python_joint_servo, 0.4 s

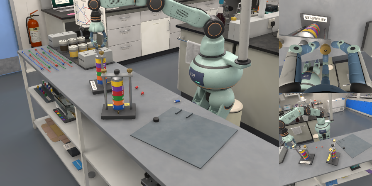R joints 26 55 36 2 83 99, 612 -295 254, 0 -1 -100, -57 -82 0, 38, tips 0 -27 146, 23 13 146, -23 14 146. Torso joints 306. Base. Camera 1161 1389 783, -40 -81 -44, -89 45 -2
arm.servo_j([0.449, 0.962, 0.637, 0.038, 1.452, 1.723])
arm.gripper.move(0.038)
arm.move_thumb(0.000, -0.027, 0.146)
arm.move_index(0.023, 0.013, 0.146)
arm.move_middle(-0.023, 0.014, 0.146)
torso.move(0.306)
base.move(0.000, 0.000, 0.000)

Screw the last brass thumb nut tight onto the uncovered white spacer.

arm.servo_j([0.451, 0.955, 0.651, 0.042, 1.441, 0.897])
arm.gripper.move(0.037)
arm.move_middle(-0.024, 0.013, 0.147)
